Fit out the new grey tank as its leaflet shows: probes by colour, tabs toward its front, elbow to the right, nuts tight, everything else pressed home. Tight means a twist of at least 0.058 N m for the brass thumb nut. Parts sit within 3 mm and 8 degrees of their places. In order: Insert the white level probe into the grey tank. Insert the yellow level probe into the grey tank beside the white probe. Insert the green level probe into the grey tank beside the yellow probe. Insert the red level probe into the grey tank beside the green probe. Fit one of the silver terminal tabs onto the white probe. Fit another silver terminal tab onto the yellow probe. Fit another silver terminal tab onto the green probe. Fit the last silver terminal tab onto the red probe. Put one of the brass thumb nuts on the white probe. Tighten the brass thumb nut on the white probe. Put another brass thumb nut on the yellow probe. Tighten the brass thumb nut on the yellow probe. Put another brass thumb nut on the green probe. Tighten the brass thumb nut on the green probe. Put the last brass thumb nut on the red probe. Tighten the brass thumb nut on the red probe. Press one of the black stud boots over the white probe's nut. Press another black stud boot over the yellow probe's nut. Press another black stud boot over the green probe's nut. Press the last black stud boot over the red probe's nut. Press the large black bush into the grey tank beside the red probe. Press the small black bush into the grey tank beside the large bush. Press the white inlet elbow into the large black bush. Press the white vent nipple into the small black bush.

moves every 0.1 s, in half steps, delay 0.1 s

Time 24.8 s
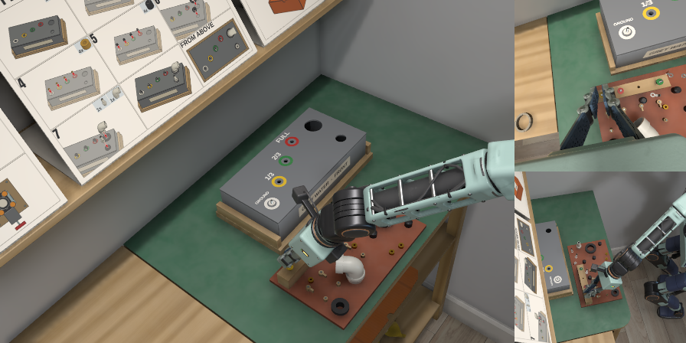C545 R490745431460585534565500576012e591641383

R500514500
R500512500
R500510500
R500506500
hold
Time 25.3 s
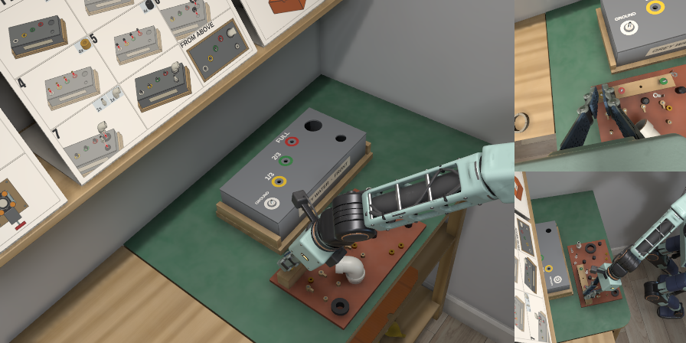C545 R490748431460585534565500576012e589642384

hold
R500502500500500500488
hold
hold
hold
hold
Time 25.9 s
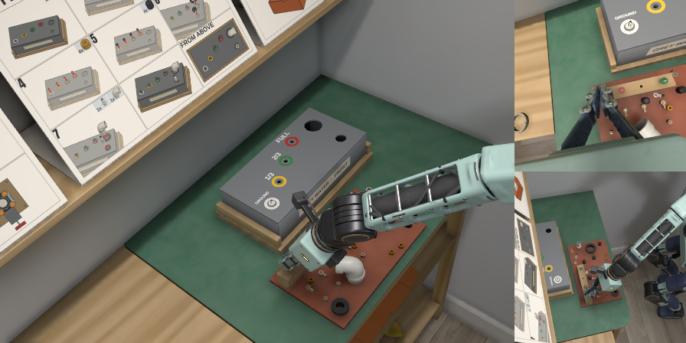C545 R490748431460585534565500576004e589642384

hold
hold
hold
R500488500
R500474500
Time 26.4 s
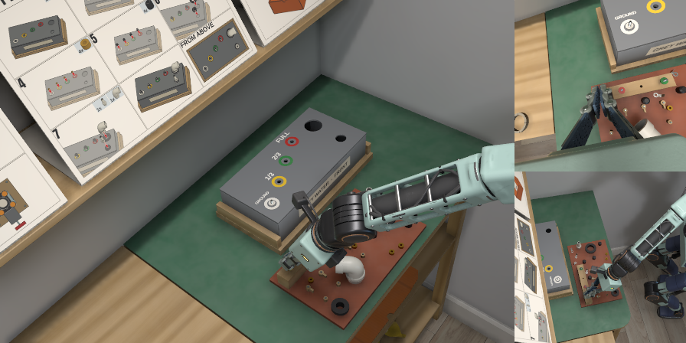C545 R490748431460585534565500576003e589642384

R500446500
R500424504
R499414518
R497420536
R495446567
